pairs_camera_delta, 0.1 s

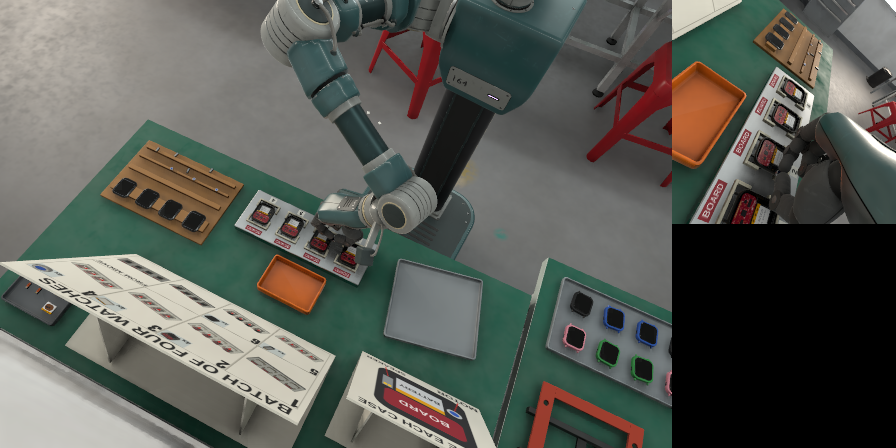R -4 26 902, -9 48 87, -87 -46 17, 0, tips 18 37 106, 20 53 108, 7 44 68, -10 41 61, -22 40 55. Base. Camera 827, 9 -48 -87

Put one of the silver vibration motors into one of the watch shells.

position x=+22 y=+12 z=-1 rotation rx=-0.1 ry=+0.1 rz=-0.2 thumb thumb_x=+0 thumb_y=+2 thumb_z=-1 index index_x=+0 index_y=-3 index_z=-1 middle middle_x=+0 middle_y=+0 middle_z=+0 ring ring_x=+0 ring_y=+0 ring_z=+0 little little_x=+0 little_y=+0 little_z=+0 | base forward=+0 left=+0 turn_left=+0.0
